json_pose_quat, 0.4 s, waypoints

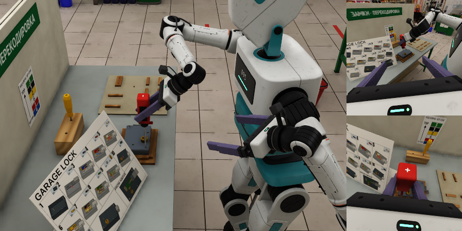R 509 -43 202, 73 -13 -67, -18 -98 0, 42. L 274 247 319, 53 -75 -41, -78 -62 13, 128. Base. Camera 573 1113 1043, -13 -80 -59, -99 16 0
{"right": {"position": [0.509, -0.043, 0.202], "rotation": [0.037, 0.909, -0.083, 0.406], "gripper": 0.042}, "left": {"position": [0.274, 0.247, 0.319], "rotation": [0.283, 0.770, -0.333, 0.465], "gripper": 0.128}, "base": [0.000, 0.000, 0.000]}

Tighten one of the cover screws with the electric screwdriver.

{"right": {"position": [0.508, -0.042, 0.197], "gripper": 0.032}}
